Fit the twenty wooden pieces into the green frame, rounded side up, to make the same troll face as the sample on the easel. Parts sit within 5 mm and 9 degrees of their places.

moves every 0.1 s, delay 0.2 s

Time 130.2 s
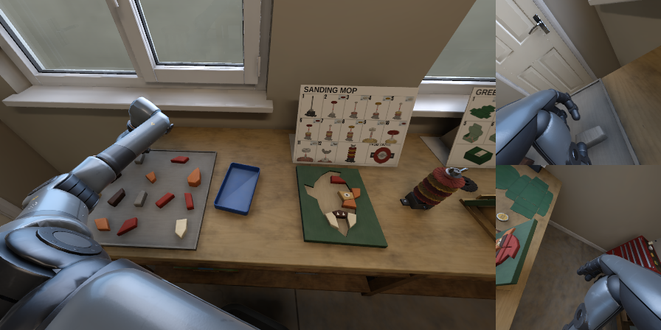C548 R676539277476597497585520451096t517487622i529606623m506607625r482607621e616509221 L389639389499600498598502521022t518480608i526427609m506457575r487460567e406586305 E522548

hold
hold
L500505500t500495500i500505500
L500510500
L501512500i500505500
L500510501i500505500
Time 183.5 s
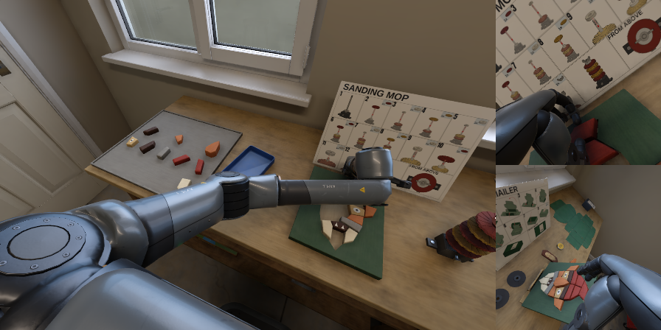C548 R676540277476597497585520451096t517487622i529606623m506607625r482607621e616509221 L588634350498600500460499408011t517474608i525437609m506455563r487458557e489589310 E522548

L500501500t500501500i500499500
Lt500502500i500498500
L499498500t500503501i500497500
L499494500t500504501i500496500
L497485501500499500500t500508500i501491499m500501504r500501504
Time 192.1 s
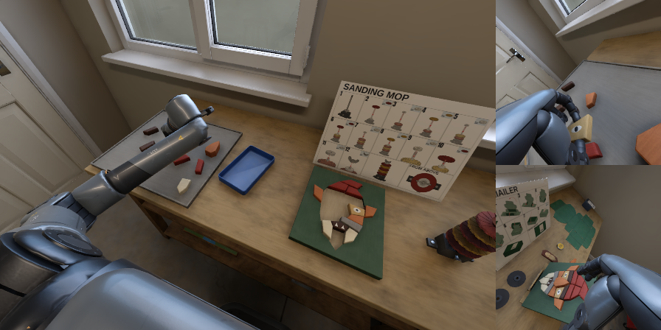C548 R676539277476597497585520451096t517487622i529606623m506607625r482607621e616509221 L447621383498600500570501428014t517475608i526434609m506455563r486458556e406593298 E522548

L560500482500516500500e518507511
L560500481500516499500e521508511
L559501480499515499500e523508512
L559500480499514500500e526506513
L559500479500514500500e528506513
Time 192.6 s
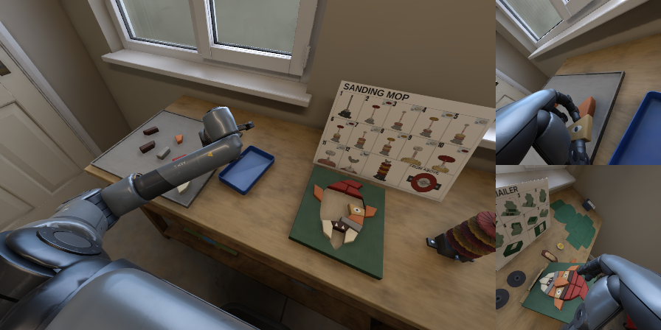C548 R676539277476597497585520451096t517487622i529606623m506607625r482607621e616509221 L479621372498600500546501411014t517475608i526434609m506455563r486458556e417597304 E522548

L559500478500514499500e530506512
L558501477499514499500e532505511
L557500477500514499500e534504510
L557500476500513499500e535503509
L557500474500513500500e537501508
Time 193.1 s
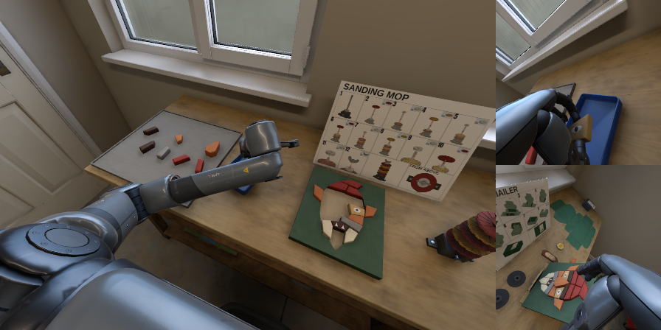C548 R676539277476597497585520451096t517487622i529606623m506607625r482607621e616509221 L511621360498600500521501402014t517475608i526434609m506455563r486458556e434600311 E522548

L556500473499513500500e538500506
L556501471499512499500e538500504
L555501470500512499500
L554502470500512499500
L551506470500512499500
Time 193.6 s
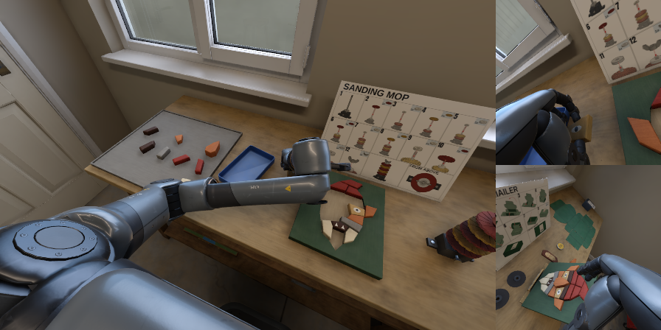C548 R676539277476597497585520451096t517487622i529606623m506607625r482607621e616509221 L542622344498600500498500400014t517475608i526434609m506455563r486458556e455600314 E522548

L546511472500511499500
L533517479500508500500e521498495
L520520487499505500500e511500496
L509517495499502499500e503502497
L502510499
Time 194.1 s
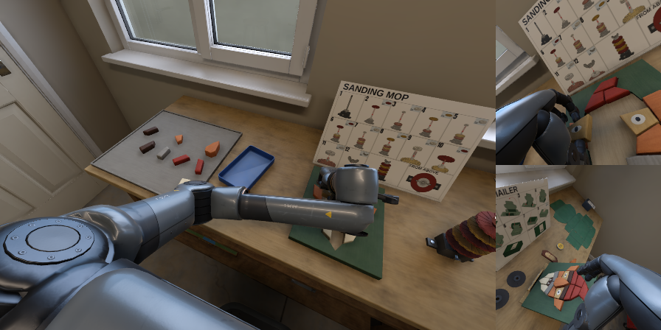C548 R676540277476597497585520451096t517487622i529606623m506607625r482607621e616509221 L563629332497600500481500402014t517475608i526434609m506455563r486458556e470599311 E522548

L499504500
hold
hold
hold
L500501500
L500503500501500500500
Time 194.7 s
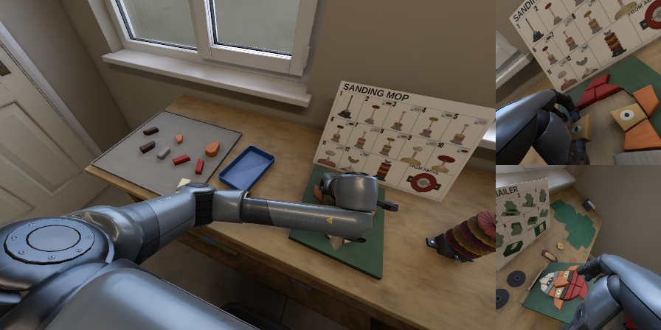C548 R676540277476597497585520451096t517487622i529606623m506607625r482607621e616509221 L564632331498600500480500402014t517475608i526434609m506455563r486458556e470600311 E522548

L500505500
L500505500
L500505500
L500505501
L499505501
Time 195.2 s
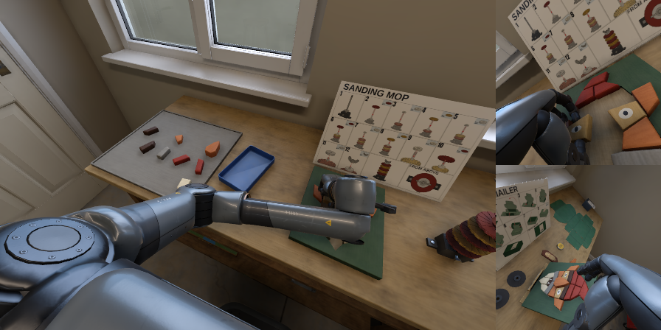C548 R676540277476597497585520451096t517487622i529606623m506607625r482607621e616509221 L564634331498600501480500402014t517475608i526434609m506455563r486458556e470600310 E522548

L499505500
L499505500
L499504500
L499503500
hold
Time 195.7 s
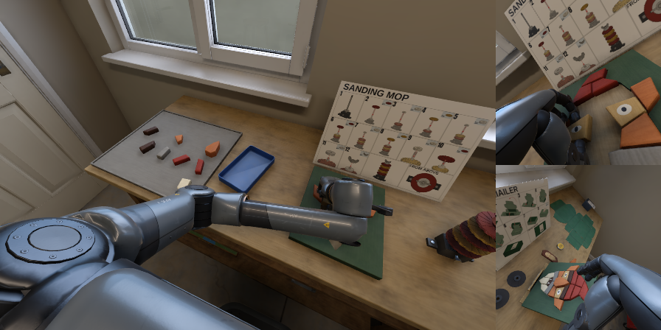C548 R676540277476597497585520451096t517487622i529606623m506607625r482607621e616509221 L563637332498600501480500402014t517475608i526434609m506455563r486458556e469601310 E522548

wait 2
Lt501499500i500503499
L500501500t501500500i500501500
Lt500501500i500499500
L499500500t500502500i500498500
L499497500t499503500i500498500
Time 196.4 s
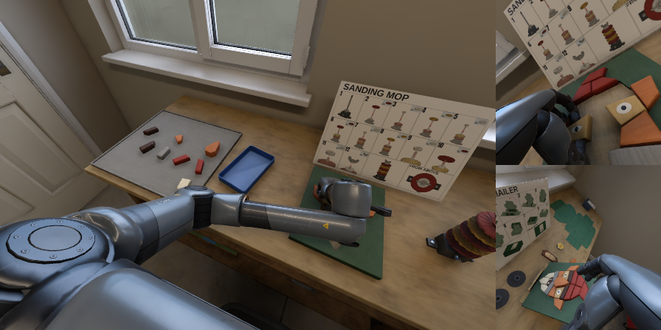C548 R676540277476597497585520451096t517487622i529606623m506607625r482607621e616509221 L563637332498600501480501402015t517476608i526433610m506455563r486458556e469601310 E522548

L500493500t500503500i500497500
L499483500t500508500i501491500m500501504r500501504
L496473500500502500500i501491499m500500506r500502506
L487465502500507500500m500500506r500503507
L477464504499513500500m500500506r500501506e474491515
